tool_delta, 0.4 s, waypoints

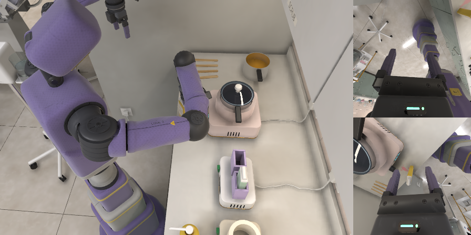R 35 704 599, 18 98 -11, -76 7 -64, 56. L -237 593 883, 0 100 0, 64 -1 -77, 68. Camera 946, -3 80 60, 100 4 0

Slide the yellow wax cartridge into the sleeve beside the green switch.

R406466499490480527500 L502491500501500500500
